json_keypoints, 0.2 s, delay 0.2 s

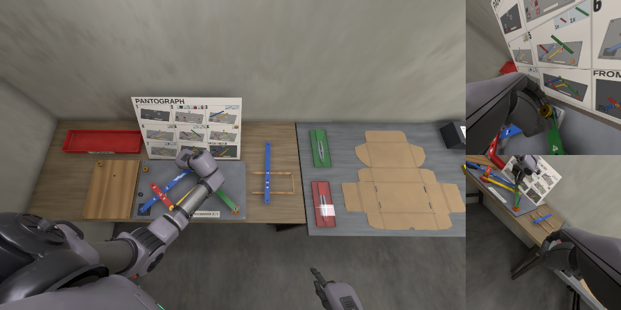R 251 -270 166, 0 0 -100, 70 71 0, 0, tips 33 78 95, 26 110 121, 5 40 64, -11 37 59, -27 36 54. L 369 362 49, -2 -1 -100, 0 -100 1, 29, tips 15 -25 124, 22 -68 125, 5 -68 125, -11 -41 62, -27 -38 57. Base. Head 35 68. Camera 207 33 939, 31 22 -93, 57 -82 0
{"right": {"points": [251.2, -270.3, 286.1, 243.9, -277.3, 166.1, 258.0, -263.1, 166.1], "thumb": [33.2, 78.0, 95.0], "index": [26.5, 110.3, 121.2], "middle": [5.0, 39.8, 64.1], "ring": [-11.2, 37.0, 58.7], "little": [-26.8, 36.2, 54.4]}, "left": {"points": [370.8, 362.3, 169.0, 368.7, 337.3, 49.1, 368.6, 385.8, 48.8], "thumb": [14.8, -24.6, 123.9], "index": [22.4, -68.1, 125.3], "middle": [5.0, -68.2, 125.1], "ring": [-11.5, -41.2, 62.1], "little": [-27.1, -37.6, 56.8]}, "base": [0.0, 0.0, 0.000], "head": [0.612, 1.185]}

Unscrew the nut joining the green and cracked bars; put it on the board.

{"right": {"points": [251.1, -270.0, 286.1, 244.0, -276.9, 166.1, 258.0, -262.7, 166.1], "thumb": [32.9, 78.1, 94.4], "index": [26.3, 110.4, 121.2], "middle": [5.0, 40.0, 64.7], "ring": [-11.1, 37.1, 58.6], "little": [-26.6, 36.2, 54.4]}, "left": {"points": [369.6, 362.4, 168.8, 348.3, 348.1, 49.1, 386.9, 377.1, 48.5], "thumb": [14.7, -24.8, 123.9], "index": [22.4, -67.9, 125.3], "middle": [5.0, -67.3, 125.4], "ring": [-11.6, -40.6, 65.4], "little": [-27.1, -37.7, 59.2]}}
